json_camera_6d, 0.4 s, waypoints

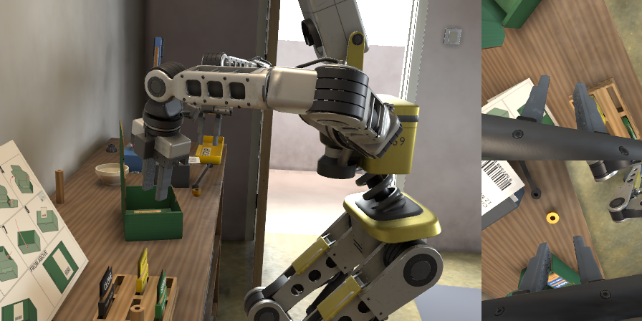R -88 -53 1520, -9 100 0, 98 9 -17, 30. L -159 51 1041, -17 88 45, 69 43 -58, 31. Base. Camera 1203, 5 -96 -26
{"right": {"position": [-0.088, -0.053, 1.520], "rotation": [0.165, 0.013, 0.986, 0.982, 0.093, -0.166], "gripper": 0.030}, "left": {"position": [-0.159, 0.051, 1.041], "rotation": [0.704, -0.212, 0.678, 0.690, 0.432, -0.581], "gripper": 0.031}, "base": [0.000, 0.000, 0.000]}

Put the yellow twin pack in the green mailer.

{"right": {"position": [-0.089, -0.053, 1.519], "rotation": [0.165, 0.013, 0.986, 0.982, 0.093, -0.166], "gripper": 0.030}, "left": {"position": [-0.161, 0.073, 0.959], "rotation": [0.184, -0.276, 0.944, 0.979, 0.142, -0.149], "gripper": 0.031}, "base": [0.000, 0.000, 0.000]}
